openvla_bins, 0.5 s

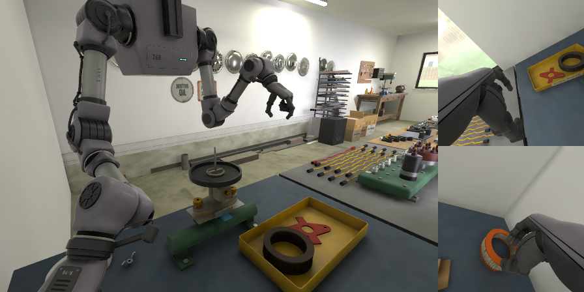R -186 298 268, -1 100 10, -9 10 -99, 38, tips 15 20 124, 23 73 125, 5 73 125, -11 40 67, -27 38 60. L 247 -119 845, 1 96 30, -77 -18 62, 40, tips 15 -9 117, 24 -84 118, 5 -44 74, -11 -40 66, -27 -38 59. Base. Camera 466, -1 -96 -30

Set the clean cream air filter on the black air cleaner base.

127 143 131 128 130 128 101 128 128 128 128 128 128 128 128 128 128 128 128 128 128 128 128 128 128 128 128 128 107 128 128 128 128 128 128 128 128 128 128 128 128 128 128 128 128 128 128
